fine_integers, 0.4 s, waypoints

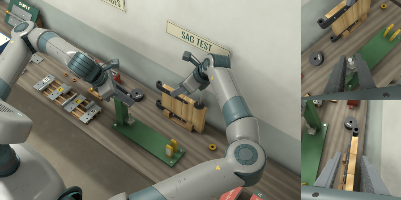R 692 -87 190, 3 53 -85, 100 -1 3, 46. L 542 28 193, 44 -32 -84, -59 -81 0, 21. Base. Camera -53 -544 1196, 49 39 -78, 61 -79 -1
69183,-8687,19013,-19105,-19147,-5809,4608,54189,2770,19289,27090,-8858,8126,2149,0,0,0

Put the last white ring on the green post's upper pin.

69188,-8691,19013,-19112,-19155,-5810,4608,54194,2773,19281,27103,-8872,8130,3376,19,-5,2
